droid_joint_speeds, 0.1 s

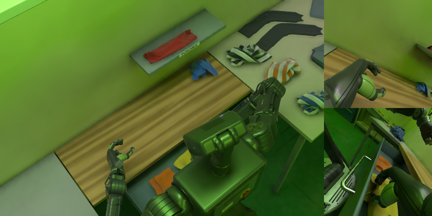R joints 60 58 -119 115 82 -11 -44, 248 -133 707, 0 14 -99, 7 99 14, 34, tips 15 22 124, 24 72 125, 6 72 126, -10 40 67, -21 39 60. L joints 0 53 -22 130 26 -28 100, 438 132 951, 28 -89 -37, -95 -31 0, 45, tips 15 -17 125, 23 -77 126, 6 -77 125, -10 -40 66, -21 -39 60. Torso joints 416. Base. Camera -325 439 2433, 46 -31 -83, -62 -79 -5

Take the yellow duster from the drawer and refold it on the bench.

[0.00, -0.01, -0.02, -0.02, 0.07, 0.02, -0.07, 0.64, 0.000, 0.000, 0.000, 0.000, 0.000, 0.000, 0.000, 0.000, 0.000, 0.000, 0.000, 0.000, 0.000, 0.000, 0.000, 0.00, 0.00, 0.00, 0.00, 0.00, 0.00, 0.00, 0.53, 0.000, 0.000, 0.000, 0.000, 0.000, 0.000, 0.000, 0.000, 0.000, 0.000, 0.000, 0.000, 0.000, 0.000, 0.000, 0.000, 0.000, 0.000, 0.00]
